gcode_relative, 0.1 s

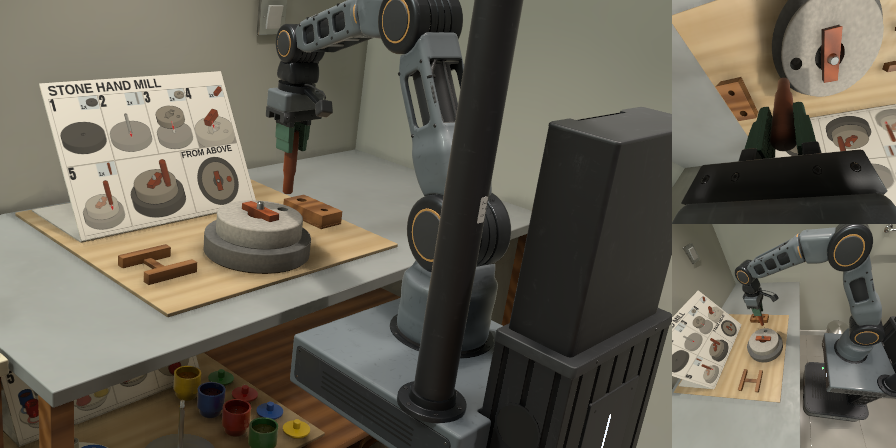R 531 -86 208, 1 0 -100, 1 100 0, 24. Base. Camera -605 943 625, 65 -67 -35, -69 -72 10

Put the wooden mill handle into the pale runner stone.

G91 G1 X-4.8 Y6.6 Z0.4 A0.0 B0.0 C0.0 S0.0
